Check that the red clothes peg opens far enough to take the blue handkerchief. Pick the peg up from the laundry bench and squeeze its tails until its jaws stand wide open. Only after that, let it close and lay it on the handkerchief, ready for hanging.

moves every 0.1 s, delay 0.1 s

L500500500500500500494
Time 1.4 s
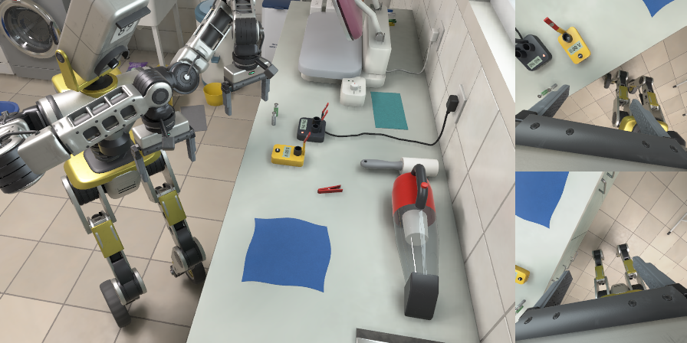C544 R451669424500600500418500443110e391632387 L495670488500600500418500443110e486623559

L508501496500496500500
L520504491501491501495
L533507485502486502500
L543509480502483501494
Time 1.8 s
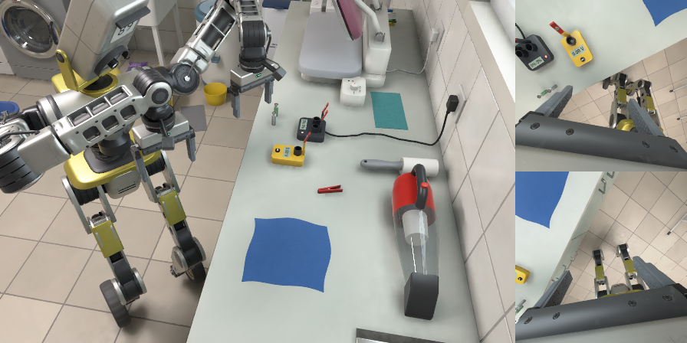C544 R450669424500600500418500443110e391632387 L503672484498600501425500433099e489620554

L547510478502483501500
L547512477501483502495
L547513477501482502500
L548515478501482501495
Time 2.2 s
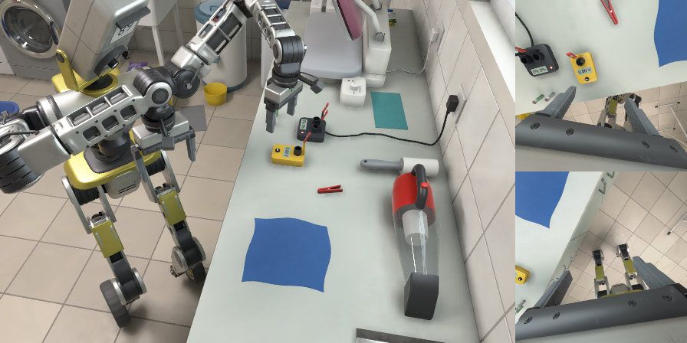C544 R451669424500600500418500443110e391632387 L523677474494600504445500416088e498616538

L547517478500482501500e517498460
L546519478500482501494
L545521478501483501500
L543525478500483502495e522520461
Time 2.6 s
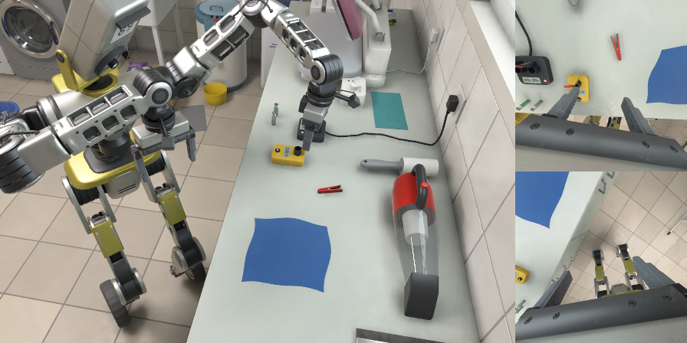C544 R450669424500600500418500443110e391632387 L543685464491600504469501405077e506618520

L540530480500482502500e522527464
L536536482500482502494e519530466
L528537485499483502500e515529471
L520535489499482502500e511526479
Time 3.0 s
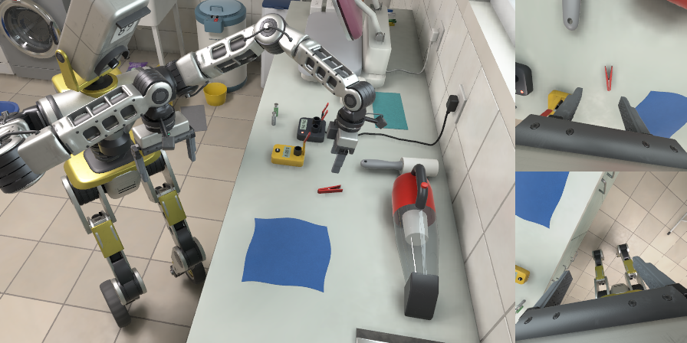C544 R451669424500600500418500443110e391632387 L558700457487599501495501400066e514630505

L512529494499483501500
L505522497500486501500
L502514498499491501500
L500508499
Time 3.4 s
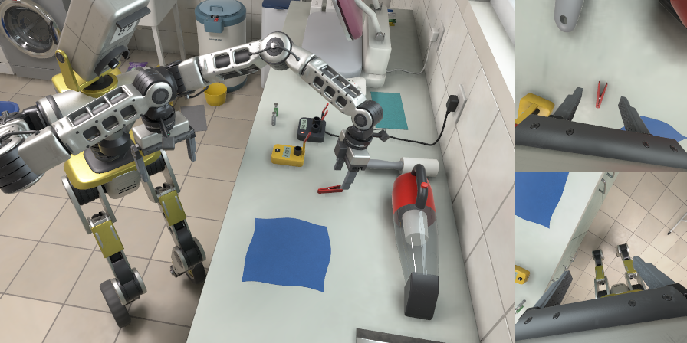C544 R451669424500600500418500443110e391632387 L561710455484599498516500401066e516636501

L500504500500499500500
hold
hold
hold
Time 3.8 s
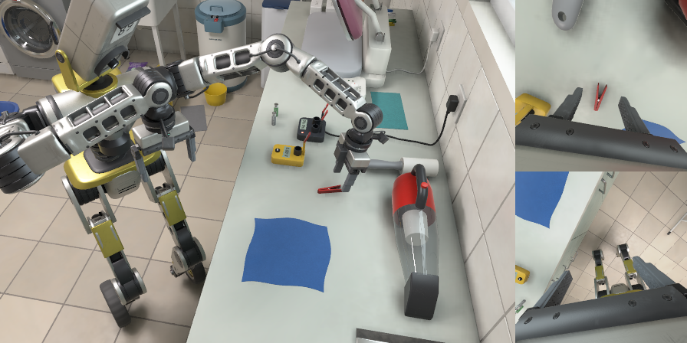C544 R450669424500600500418500443110e391632387 L561711455484599498517500401066e517637501

L501508500500500500484
L502515501499500500471
L503517501499499500500
L502515500500499500495
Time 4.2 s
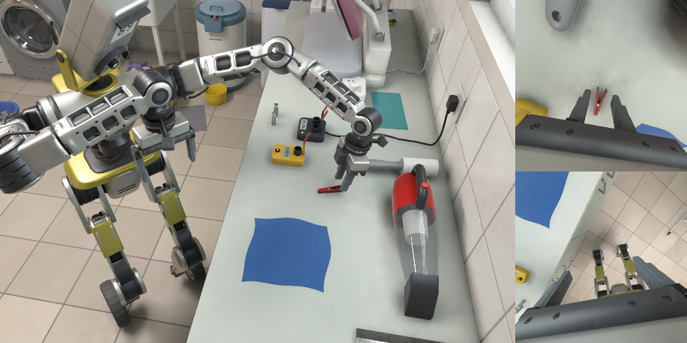C544 R451669424500600500418500443110e391632387 L562716455484599497517499401037e517639501

L501511500
L500507500
hold
hold
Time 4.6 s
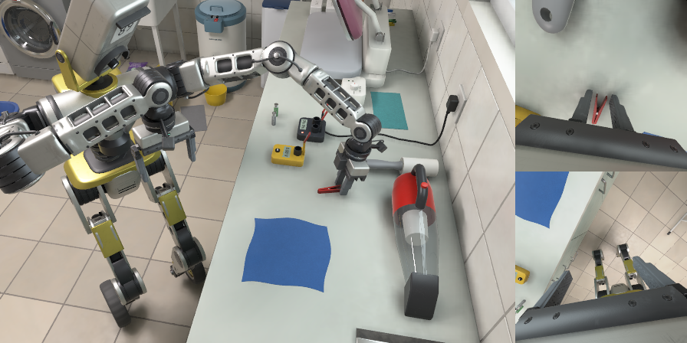C544 R451669424500600500418500443110e391632387 L562719455484599497517500402032e518641500

hold
L500500500500500500482
hold
hold
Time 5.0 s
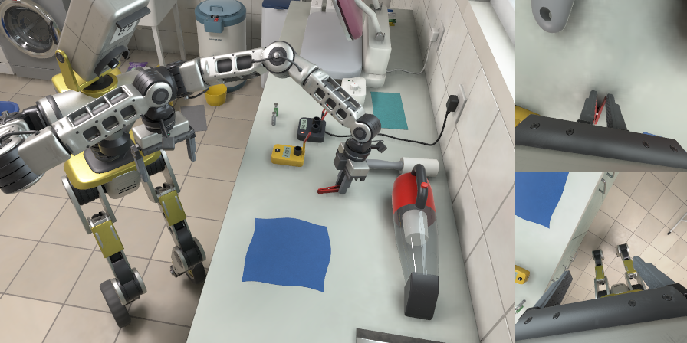C544 R451669424500600500418500443110e391632387 L562719455484599497517500402016e518641500

hold
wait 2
L500491500
L500482500
L500476500
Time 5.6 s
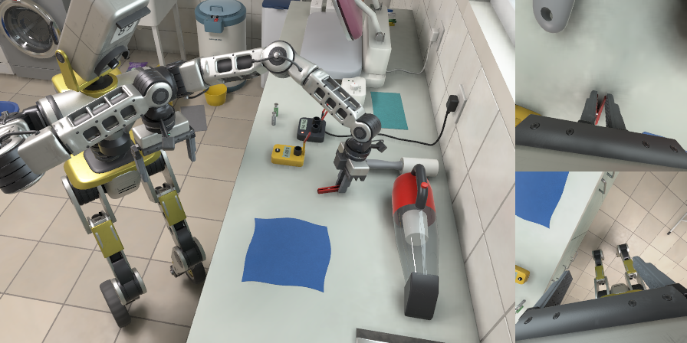C544 R451669424500600500418500443110e391632387 L562717455484599497517500402016e517639500

L500475500500500500492
L500477500500500500492
L500482500
L500489500
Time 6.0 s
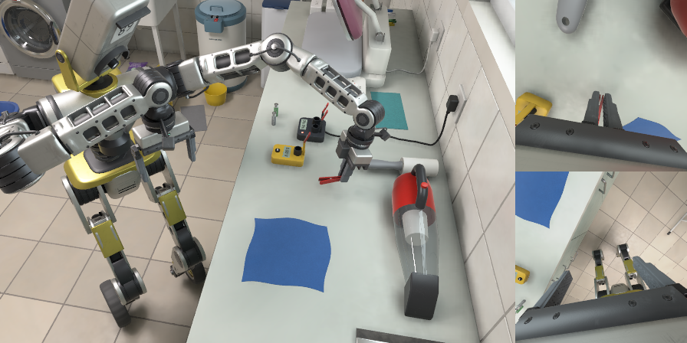C544 R450669424500600500418500443110e391632387 L562707455485599497517500402009e516636502

L500494500
hold
hold
hold
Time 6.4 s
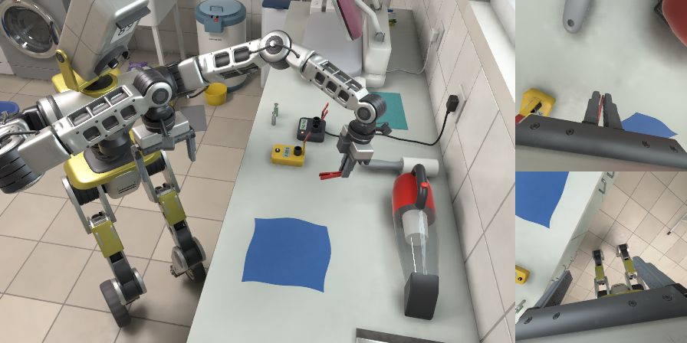C544 R450669424500600500418500443110e391632387 L562704455484599497517500402009e516635502

L492500490500494500500
L482499479500487500500e498494501
L474497470500483500500e497493499
L470498465500481500508e496493495
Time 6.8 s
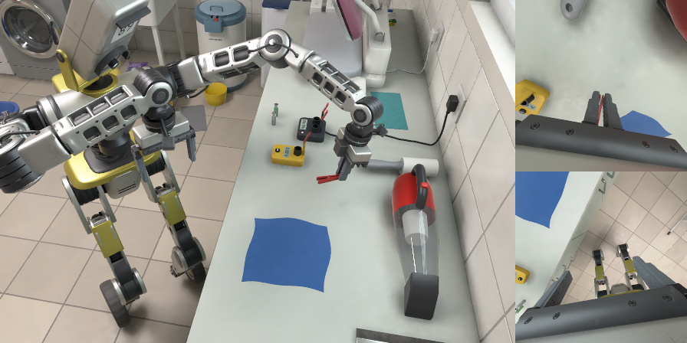C544 R450669424500600500418500443110e391632387 L557704449485599495530500404009e515633501

L468499462500481500500e497495492
L468499461500481500500e497496490
L468501462500481500500e497497487
L468503462500481500500e496498485
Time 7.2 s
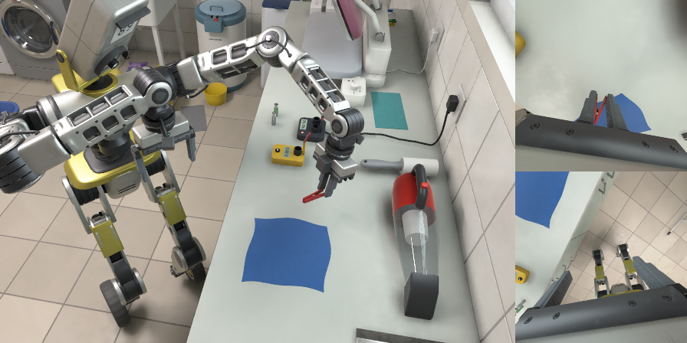C544 R451669424500600500418500443110e391632387 L543703433487599491555500417018e514631497

L468508463499481500500e498503483
L470514465499481500500e497504480
L478521473500483500500
L485525482500487500500
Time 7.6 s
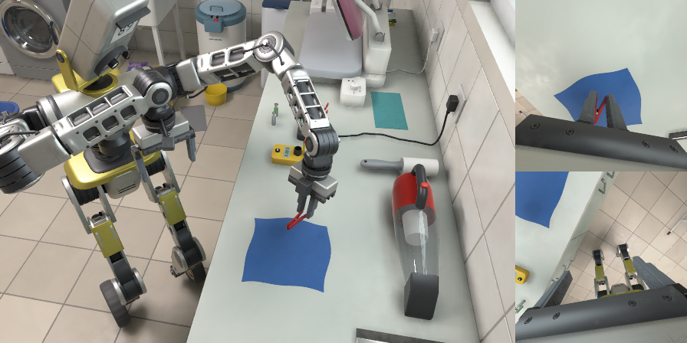C544 R451669424500600500418500443110e391632387 L530708417491599488576499435018e512632488

L492524491499492501500e503513493
L497519497e505513499
L500513499e504510499
L500508499
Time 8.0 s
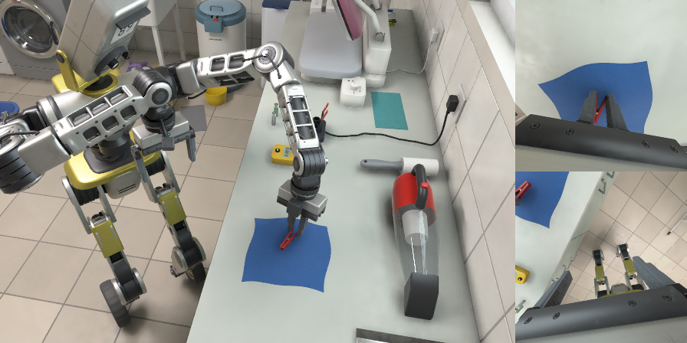C544 R451669424500600500418500443110e391632387 L526718414491599487582500443018e513637486

L500504500
hold
hold
hold
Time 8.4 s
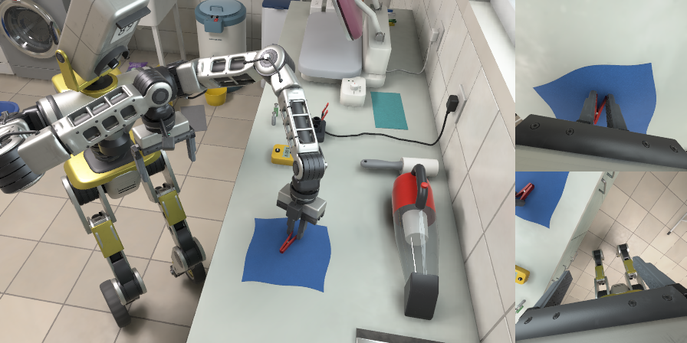C544 R450669424500600500418500443110e391632387 L526719414491599487582500443018e513637485

L500500500500500500518
hold
hold
hold
L500498500500500500518
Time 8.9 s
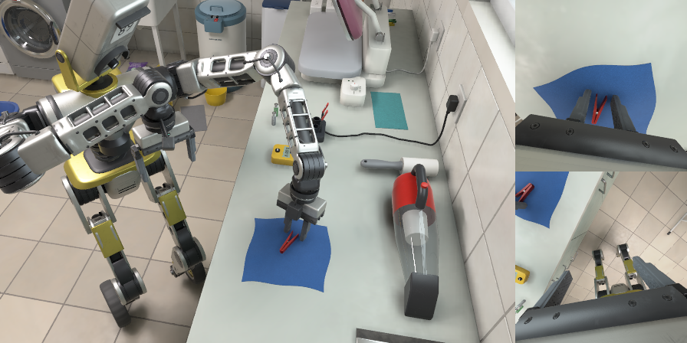C544 R450669424500600500418500443110e391632387 L526719414491599487582500443036e513637485

L500488500
L500475500500500500534
L500461500
L500453500500500500526
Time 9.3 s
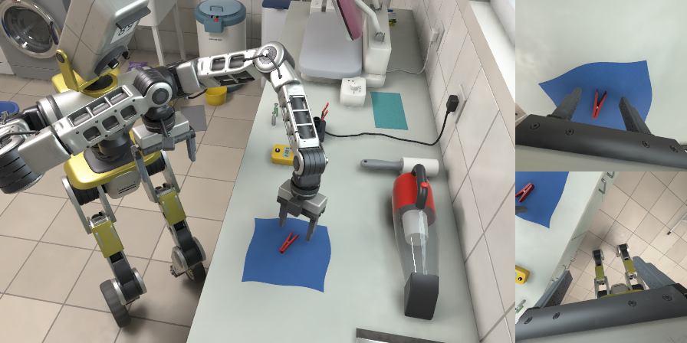C544 R451669424500600500418500443110e391632387 L526712414491599486582500443088e512633487

L500456500
L500465500
L500481500
hold
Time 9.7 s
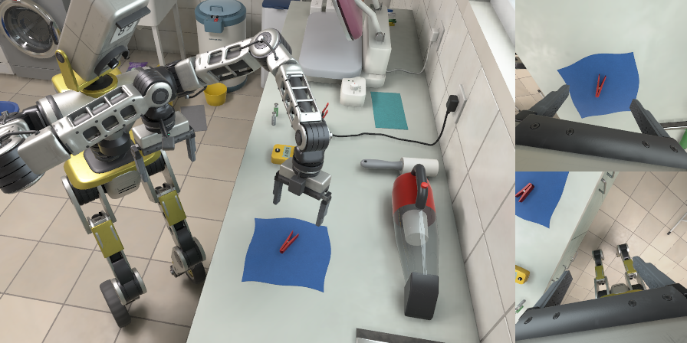C544 R450669424500600500418500443110e391632387 L527694414491599486582499443110e510627489

hold
hold
L500500500
hold
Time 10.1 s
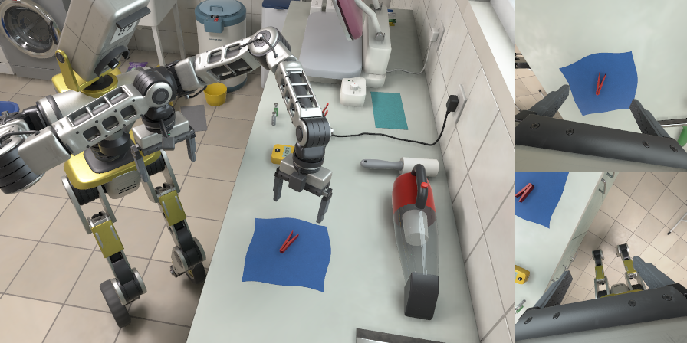C544 R450669424500600500418500443110e391632387 L526694414491599486582500443110e510627489

hold
hold
hold
hold
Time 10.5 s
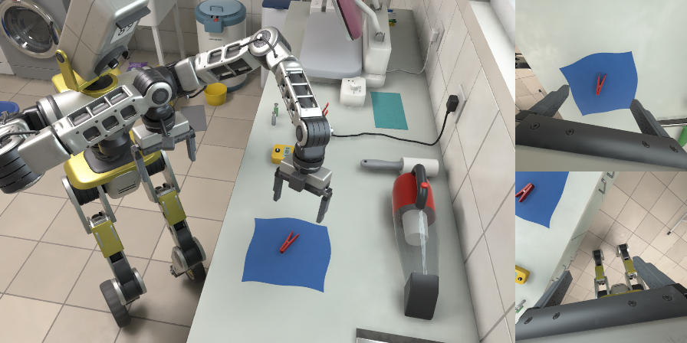C544 R450669424500600500418500443110e391632387 L526694414491599486582500443110e510627489

done
